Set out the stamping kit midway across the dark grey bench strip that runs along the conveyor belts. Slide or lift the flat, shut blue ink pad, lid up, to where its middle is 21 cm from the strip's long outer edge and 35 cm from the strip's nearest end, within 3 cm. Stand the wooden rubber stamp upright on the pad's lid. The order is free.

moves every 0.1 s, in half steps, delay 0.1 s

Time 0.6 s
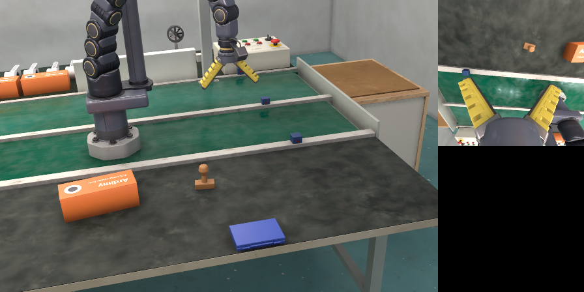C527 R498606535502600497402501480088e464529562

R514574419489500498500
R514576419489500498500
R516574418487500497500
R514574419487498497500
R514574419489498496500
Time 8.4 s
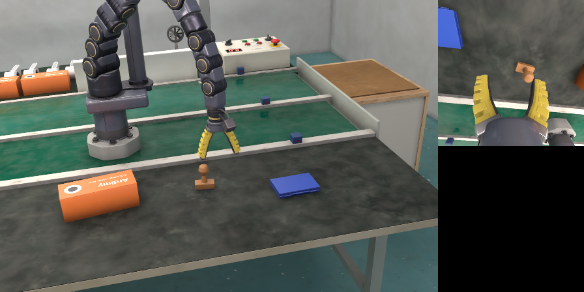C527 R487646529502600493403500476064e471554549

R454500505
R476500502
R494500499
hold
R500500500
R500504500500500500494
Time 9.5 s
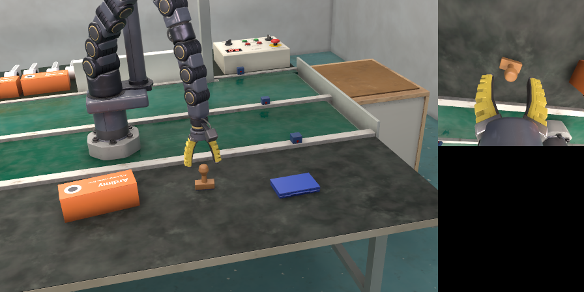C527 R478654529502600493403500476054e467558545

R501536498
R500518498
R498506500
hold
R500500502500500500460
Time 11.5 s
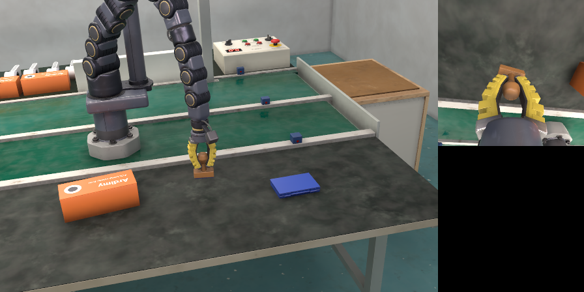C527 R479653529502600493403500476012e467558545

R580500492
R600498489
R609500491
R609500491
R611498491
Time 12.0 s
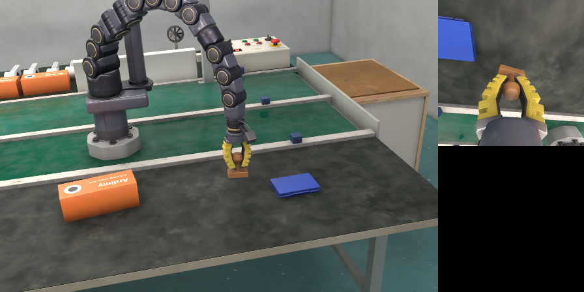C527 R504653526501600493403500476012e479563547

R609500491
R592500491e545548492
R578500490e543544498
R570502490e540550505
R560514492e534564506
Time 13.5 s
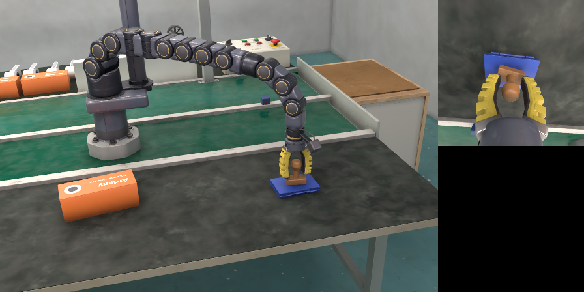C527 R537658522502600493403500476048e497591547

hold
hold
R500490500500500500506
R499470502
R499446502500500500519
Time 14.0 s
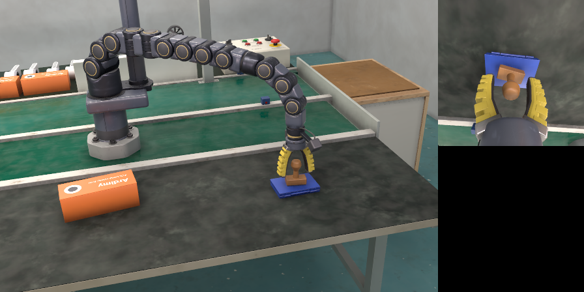C527 R537657522502600493403500476058e497591547

R495424505
R489408507500500500511
R479406509
R477418507500500500505
R481440506
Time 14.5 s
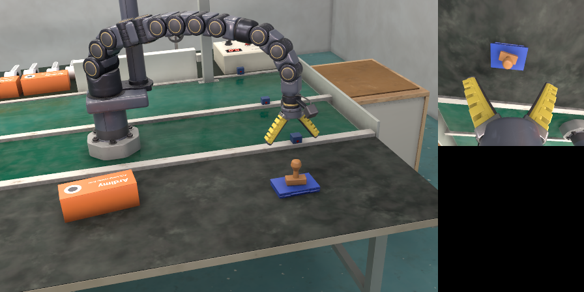C527 R534635524502600493403500476086e494571549

R489464505
hold
hold
R500500500
hold
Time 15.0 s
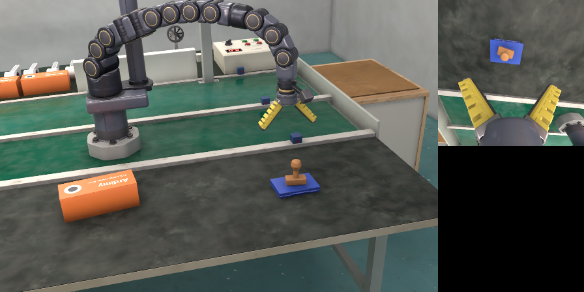C527 R532628525502600493403500476088e491563550

R500500500
hold
hold
hold
hold
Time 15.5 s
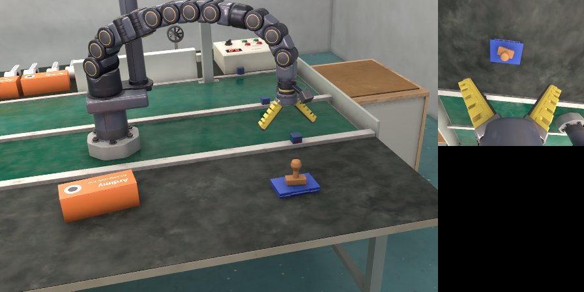C527 R532628525502600493403500476088e491563550

done
